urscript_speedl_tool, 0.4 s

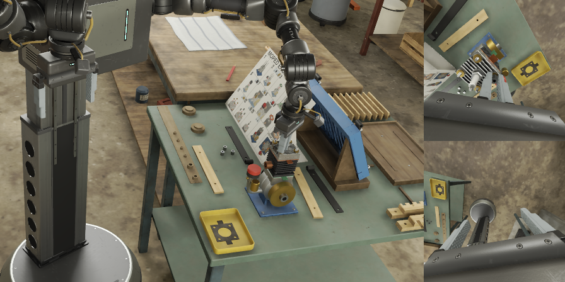R -209 696 1076, 0 100 0, -71 0 -70, 110. L 381 1038 1507, 0 100 0, -57 0 -82, 12. Base. Camera 2086, 9 57 82, 99 -15 0

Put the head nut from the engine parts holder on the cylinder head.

speedl(in_tool([0.000, 0.000, 0.000, 0.00, 0.00, 0.00]), a=5) # right
rq_move(0) # right
speedl(in_tool([0.002, 0.000, 0.000, 0.00, 0.00, 2.17]), a=5) # left
rq_move(254) # left
set_base([0.000, 0.000, 0.000])
